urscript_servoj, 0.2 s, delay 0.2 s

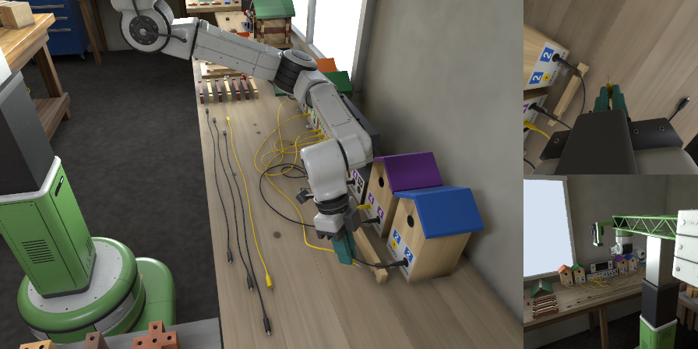R joints 6 72 93 84 -56 -69 -46, 701 -461 106, 25 -29 -92, -75 -66 0, 10. Torso joints 527. Base. Camera 422 -940 712, 15 79 -60, 98 -19 0
servoj([0.0997, 1.2486, 1.6185, 1.4663, -0.9772, -1.2090, -0.7993])
rq_move(227)
set_torso([0.527])
set_base([0.000, 0.000, 0.0000])

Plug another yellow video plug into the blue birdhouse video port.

servoj([0.0799, 1.2431, 1.6007, 1.4266, -0.9357, -1.3047, -1.0431])
rq_move(255)
set_base([0.000, 0.000, 0.0001])
